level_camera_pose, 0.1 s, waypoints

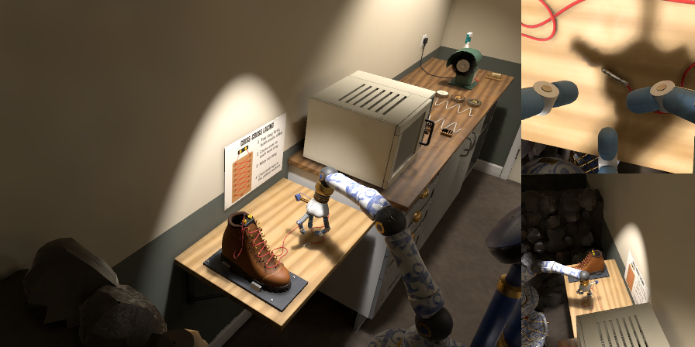R 251 1167 1395, -17 98 -10, 86 20 47, 41, tips 0 -36 138, 22 13 133, -22 12 133. Base. Camera 2038, 3 54 84, 100 -5 0
R563792599483598490586520547041t500500500i500500500m500500500 B500500500

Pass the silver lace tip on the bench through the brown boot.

R563792599483598490586520548031t500508495i496498500m504498500
